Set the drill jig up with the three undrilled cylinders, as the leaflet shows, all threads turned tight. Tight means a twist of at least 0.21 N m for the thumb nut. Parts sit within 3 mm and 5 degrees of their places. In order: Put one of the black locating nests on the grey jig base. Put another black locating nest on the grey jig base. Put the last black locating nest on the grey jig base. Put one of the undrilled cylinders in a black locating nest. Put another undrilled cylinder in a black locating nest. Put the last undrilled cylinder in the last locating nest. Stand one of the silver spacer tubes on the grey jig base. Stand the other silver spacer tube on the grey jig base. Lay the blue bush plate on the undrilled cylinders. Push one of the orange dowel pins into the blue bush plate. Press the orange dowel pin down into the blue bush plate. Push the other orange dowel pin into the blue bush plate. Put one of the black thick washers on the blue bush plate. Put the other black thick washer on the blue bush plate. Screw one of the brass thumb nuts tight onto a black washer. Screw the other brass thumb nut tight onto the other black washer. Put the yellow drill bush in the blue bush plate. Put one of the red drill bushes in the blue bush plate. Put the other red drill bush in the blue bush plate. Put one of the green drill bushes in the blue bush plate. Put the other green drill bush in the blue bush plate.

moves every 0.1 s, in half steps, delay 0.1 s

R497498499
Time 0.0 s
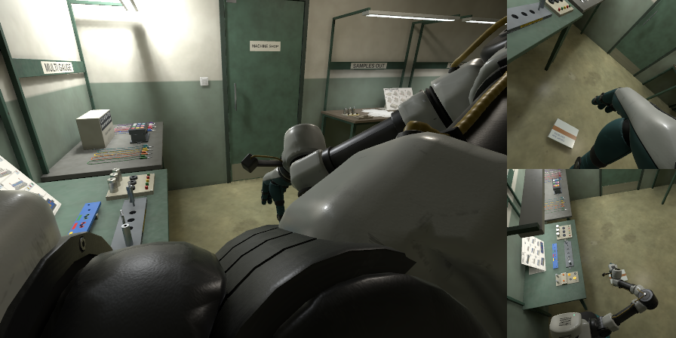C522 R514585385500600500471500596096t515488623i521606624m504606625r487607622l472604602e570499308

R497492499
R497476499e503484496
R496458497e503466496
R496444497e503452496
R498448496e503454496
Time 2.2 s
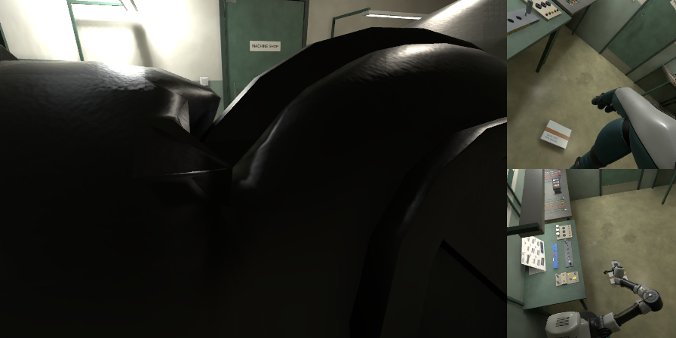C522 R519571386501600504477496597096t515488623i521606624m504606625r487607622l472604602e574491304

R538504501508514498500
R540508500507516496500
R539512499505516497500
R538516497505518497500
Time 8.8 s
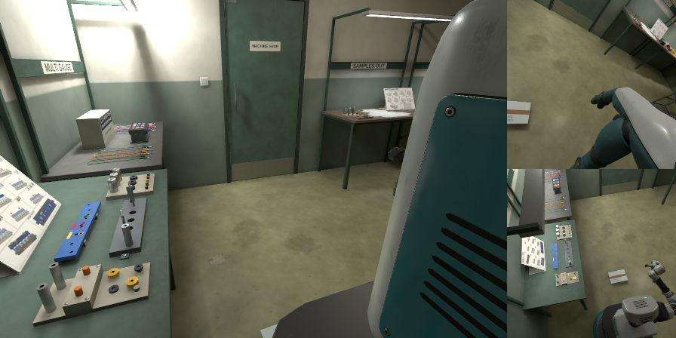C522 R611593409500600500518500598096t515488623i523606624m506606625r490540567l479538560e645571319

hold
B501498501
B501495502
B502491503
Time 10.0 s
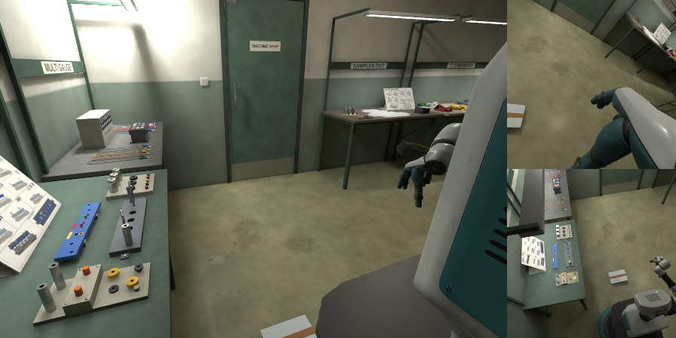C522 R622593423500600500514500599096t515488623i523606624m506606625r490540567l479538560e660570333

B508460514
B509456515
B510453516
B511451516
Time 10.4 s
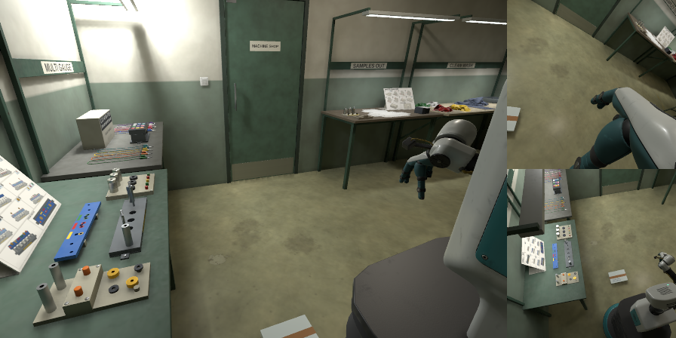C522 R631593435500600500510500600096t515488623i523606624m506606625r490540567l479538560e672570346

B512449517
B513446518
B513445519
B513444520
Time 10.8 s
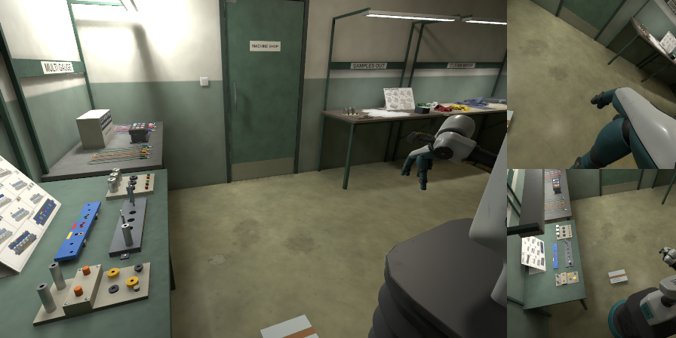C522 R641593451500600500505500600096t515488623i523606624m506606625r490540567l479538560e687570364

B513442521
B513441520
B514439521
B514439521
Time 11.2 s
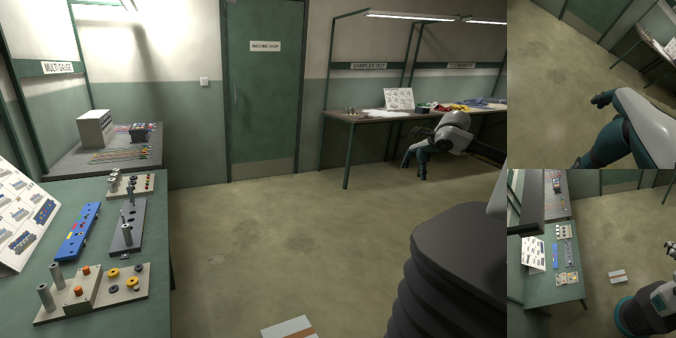C522 R652593469500600500499500600096t515488623i523606624m506606625r490540567l479538560e702570385

B514438522
B514437522
B515437522
B514438521
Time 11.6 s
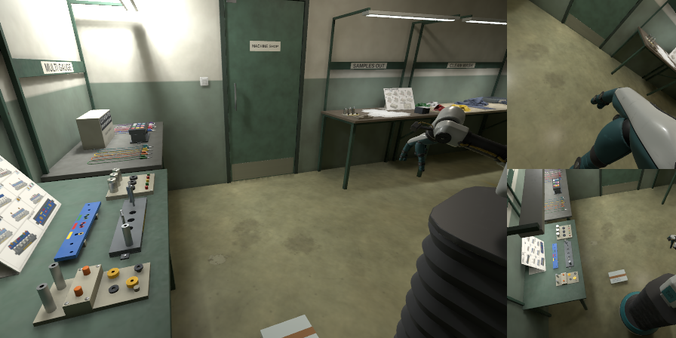C522 R660593487500600500493500600096t515488623i523606624m506606625r490540567l479538560e717570409

B514437521
B514439521
B514439521
B514441521
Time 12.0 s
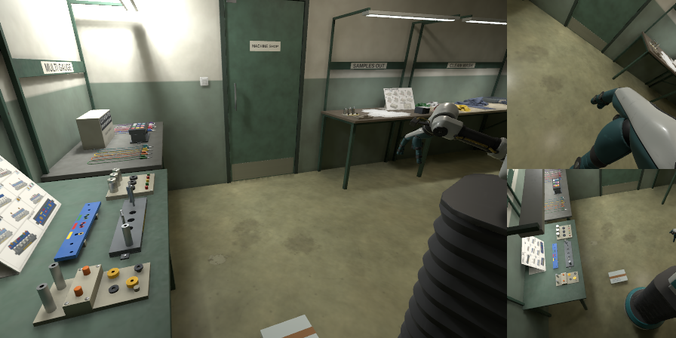C522 R671593511500600500486500599096t515488623i523606624m506606625r490540567l479538560e731570433

B513442520
B513443519
B513445519
B512448518
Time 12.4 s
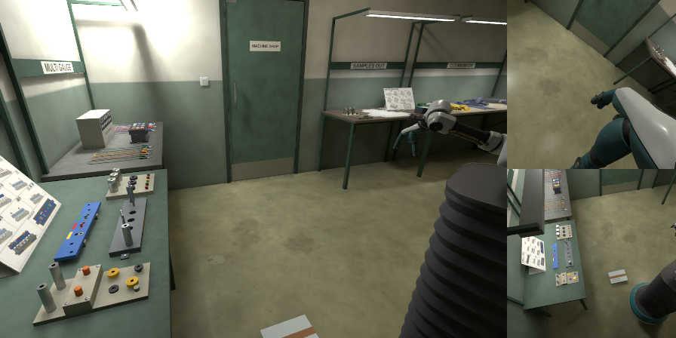C522 R678593531500600500481500598096t515488623i523606624m506606625r490540567l479538560e742570457

B511450518
B511451517
B511454516
B509457514
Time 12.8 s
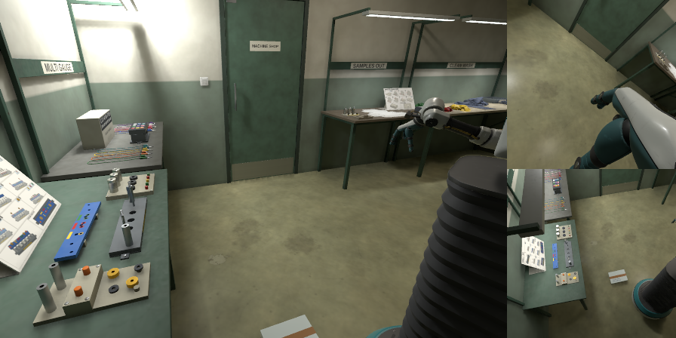C522 R682593549500600500476500597096t515488623i523606624m506606625r490540567l479538560e751570479

B509460514
B508462513
B508466512
B507469510
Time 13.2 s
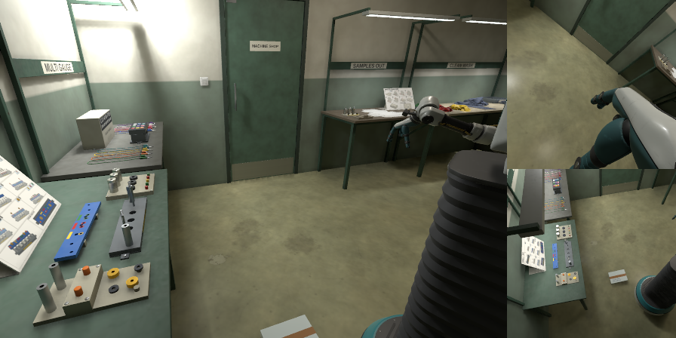C522 R686593563500600500472500596096t515488623i523606624m506606625r490540567l479538560e757570496

B506473509
B505477508
B504480507
B503484506
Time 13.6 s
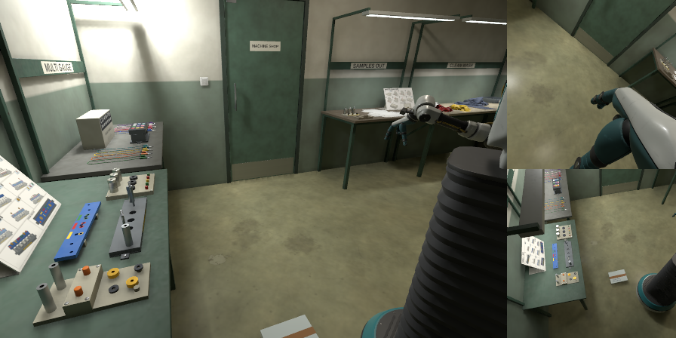C522 R688593572500600500469500595096t515488623i523606624m506606625r490540567l479538560e761571508

B502488504
B502492503
B501495502
B501497502
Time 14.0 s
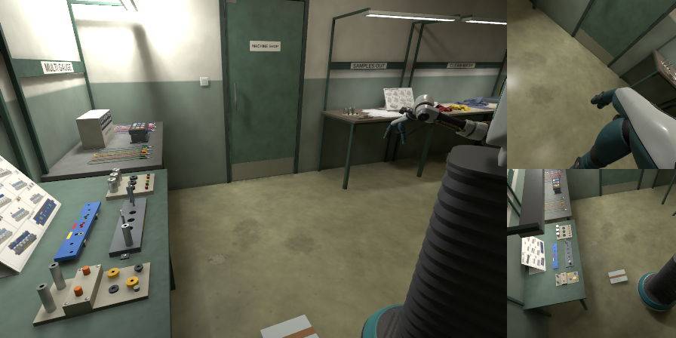C522 R689593576500600500468500595096t515488623i523606624m506606625r490540567l479538560e763571514

B504494504
B508487509
B513480515
B518473520
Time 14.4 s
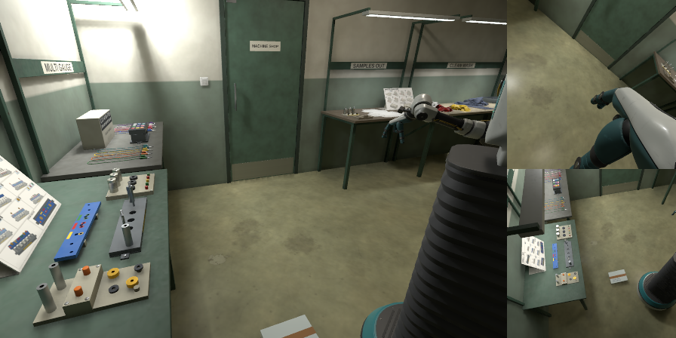C522 R686592579500600500467499594096t515488623i523606624m506606625r490540567l479538560e763570518

B522466525
B526459530
B530454534
B533451537
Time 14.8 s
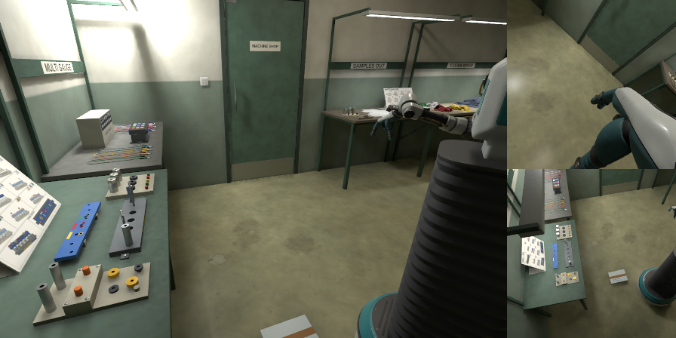C522 R678593596500600500460500591096t515488623i523606624m506606625r490540567l479538560e759570538

B536447541
B538444543
B540441545
B541440546
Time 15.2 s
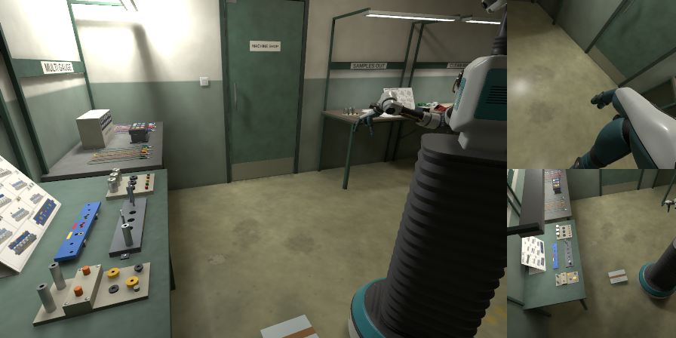C522 R661593620500600500449500586096t515488623i523606624m506606625r490540567l479538560e749570570

B542439546
B541439546
B541439546
B539442544
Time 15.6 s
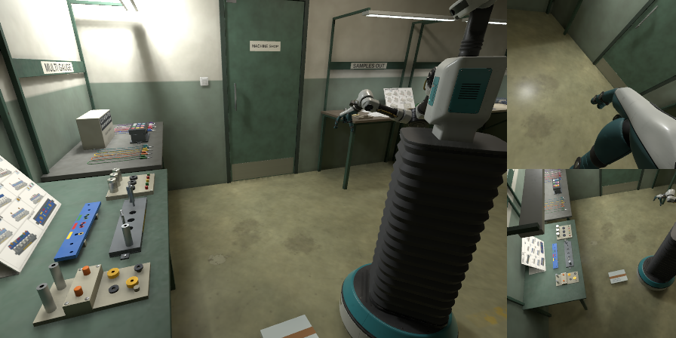C522 R639593644500600500438500578096t515488623i523606624m506606625r490540567l479538560e733570607

B537445541
B535448539
B532452537
B529457533
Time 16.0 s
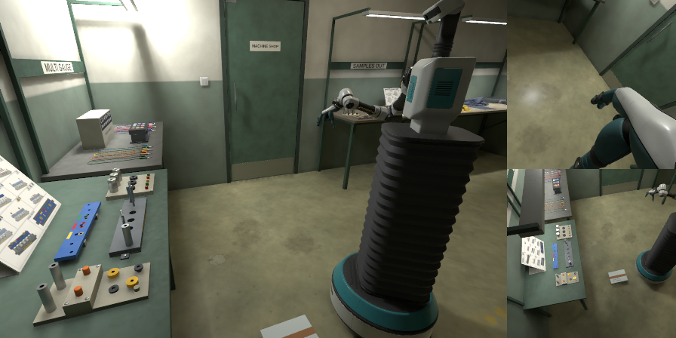C522 R617593663500600500429500571096t515488623i523606624m506606625r490540567l479538560e714571637

B525463528
B521468524
B516475519
B511482514
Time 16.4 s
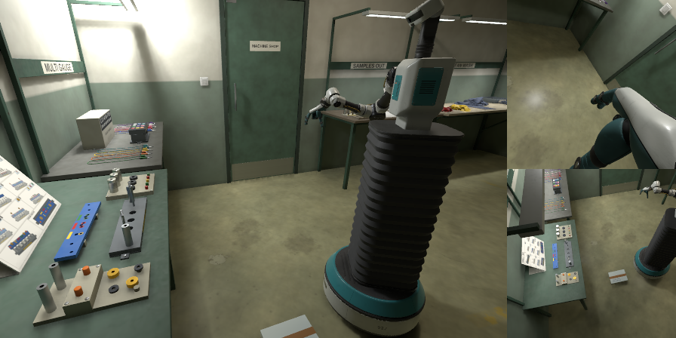C522 R603593673500600500424500565096t515488623i523606624m506606625r490540567l479538560e698571657

B507489508
B504495504
B505495506
B512489513
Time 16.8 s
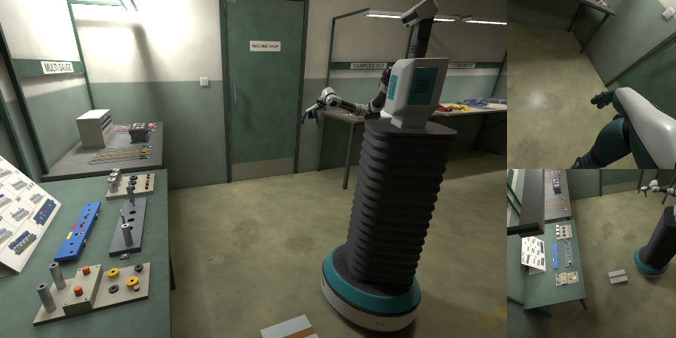C522 R597593676500600500422500563096t515488623i523606624m506606625r490540567l479538560e693571663

B521481522
B529474531
B535468538
B542462545
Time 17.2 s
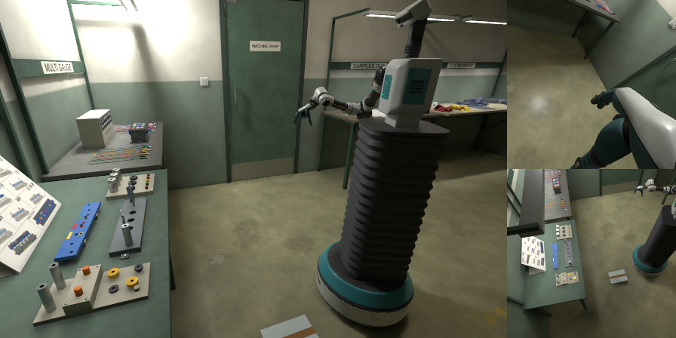C522 R585592678500600500419500558096t515488623i523606624m506606625r490540567l479538560e680570672

B547458550
B550456553
B552455555
B554454557
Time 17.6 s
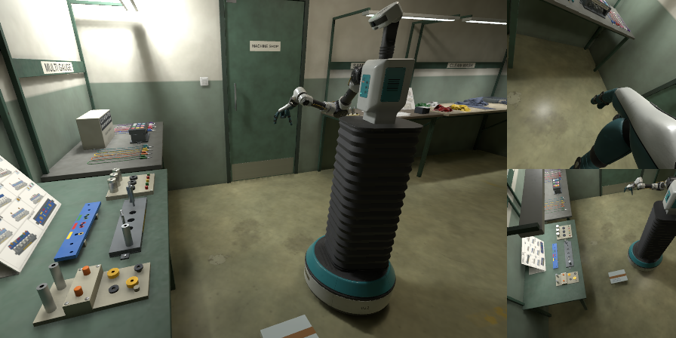C522 R547593684500600500411500545096t515488623i523606624m506606625r490540567l479538560e648570689

B552455556
B551456554
B548458551
B544461547
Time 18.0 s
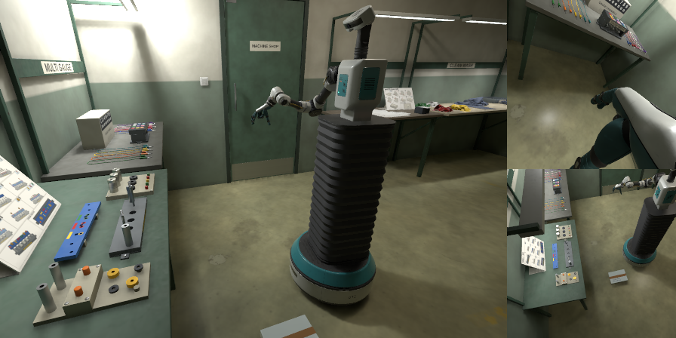C522 R510593682500600500405500530096t515488623i523606624m506606625r490540567l479538560e608570704

B537467540
B530473533
B523479525
B516485517
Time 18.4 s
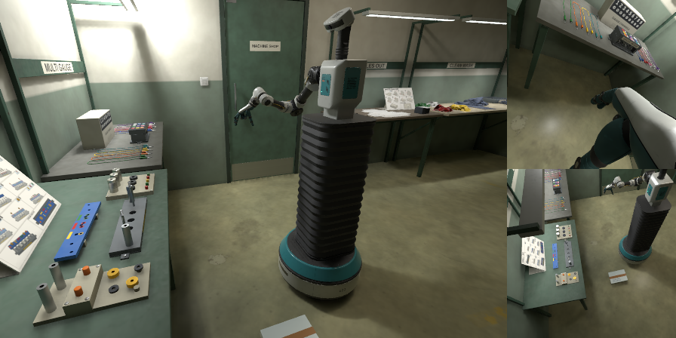C522 R485594677501600499402501520096t515488623i523606624m506606625r490540567l479538560e577571710

B507493508
B504498504
B505498506
B511494512
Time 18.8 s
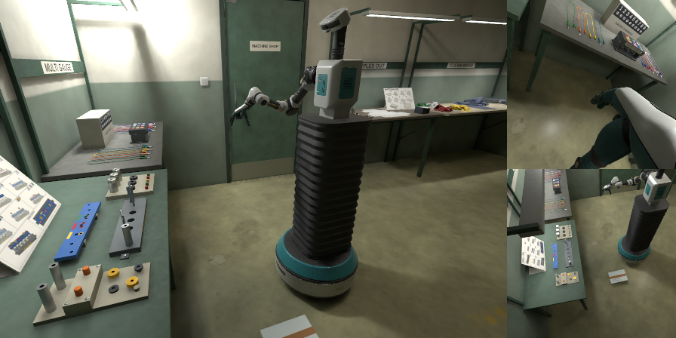C522 R479593675500600500401500517096t515488623i523606624m506606625r490540567l479538560e569570711

B517491518
B523489523
B528486529
B532484534
